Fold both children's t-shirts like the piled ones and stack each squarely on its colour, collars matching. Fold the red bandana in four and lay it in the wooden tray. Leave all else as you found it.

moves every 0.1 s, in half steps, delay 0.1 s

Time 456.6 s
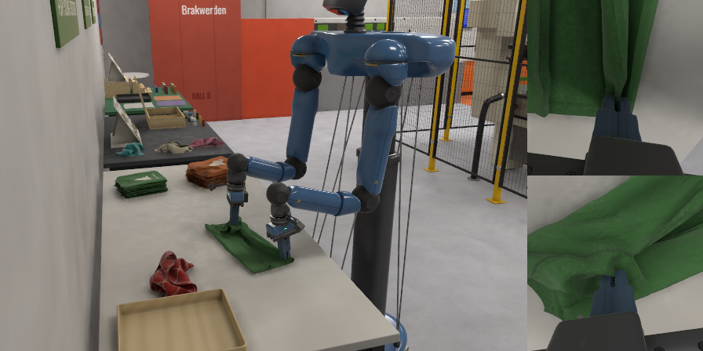C518 R469689673492600495522497403003e529653729 L515698624511599507586487550004e584654644

R510466509495500508500 L506494504497500503500
R513464512495500508500 L506494504498500505500
R518462514495500510500 L508490503498500505500
R522462517494500511500 L510490505498500505500
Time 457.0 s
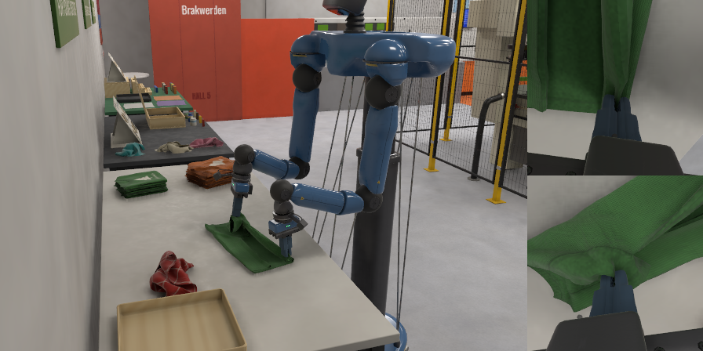C518 R472681676484598491522495403003e532653733 L517696624507600505586491550004e587654645

R527462520494500511500 L510492505496500506500
R530464523495500510500 L508492505496500506500
R530470523495500510500 L510494505498500505500
R530476523494500511500 L510496505498500505500
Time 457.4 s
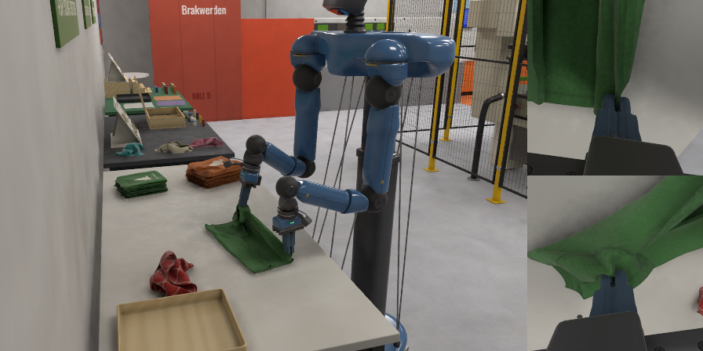C518 R478673680476596487523493403003e539654739 L519694625503600502587496550004e591654646

R530486523495500508500 L511498506497500503500
R530492523497500508500 L511498506495500504500
R530498523498500505500 L513500506496500506500
R532502522 L514502508498500505500
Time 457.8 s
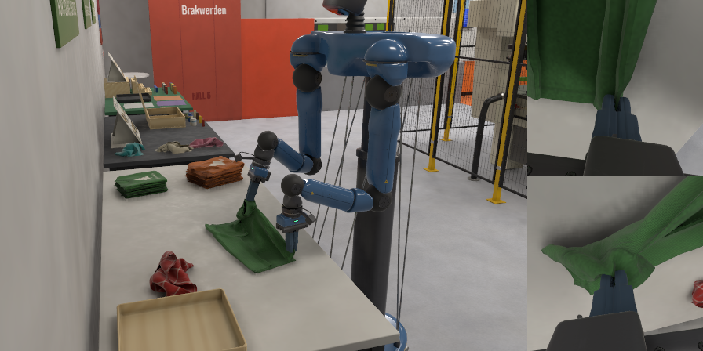C518 R484670685470594483524490403003e546654748 L521694627499600500587501550004e595654647

R532504522499500503500 L514502508497500503500
R533506524 L516502507497500503500
R533510524499500503500 L514504508498500505500
R532514522 L514506508
